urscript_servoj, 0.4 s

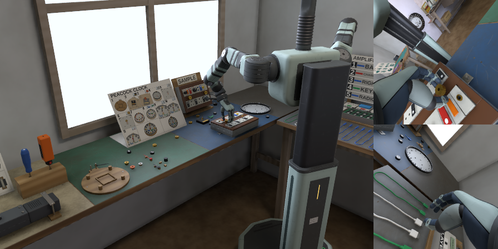R joints 132 41 -30 113 -32 12 -63, 416 -409 114, 1 0 -100, 98 20 1, 25, tips 13 21 104, 20 58 106, 5 58 105, -8 34 56. L joints 96 -7 -21 64 -65 -55 -114, 434 165 67, -1 0 -100, 94 33 -1, 32, tips 12 -17 104, 20 -61 105, 5 -62 105, -8 -34 55. Torso joints 813. Base. Camera -1131 944 800, 87 -30 -40, -33 -94 -2
servoj([2.3019, 0.7215, -0.5183, 1.9778, -0.5599, 0.2115, -1.0916]) # right
rq_move(177) # right
set_thumb([0.013, 0.021, 0.104]) # right
set_index([0.020, 0.058, 0.106]) # right
set_middle([0.005, 0.058, 0.105]) # right
set_ring([-0.008, 0.034, 0.056]) # right
servoj([1.6767, -0.1208, -0.3732, 1.1091, -1.1411, -0.9544, -1.9974]) # left
rq_move(153) # left
set_thumb([0.012, -0.017, 0.104]) # left
set_index([0.020, -0.061, 0.105]) # left
set_middle([0.005, -0.062, 0.105]) # left
set_ring([-0.008, -0.034, 0.055]) # left
set_torso([0.813])
set_base([0.000, 0.000, 0.0000])

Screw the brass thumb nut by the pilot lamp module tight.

servoj([2.3018, 0.7230, -0.5193, 1.9761, -0.5611, 0.2097, -1.0923]) # right
rq_move(175) # right
servoj([1.8248, 0.0512, -0.2891, 1.5173, -0.9636, -0.4402, -1.6388]) # left
rq_move(152) # left
set_base([0.000, 0.000, -0.0002])
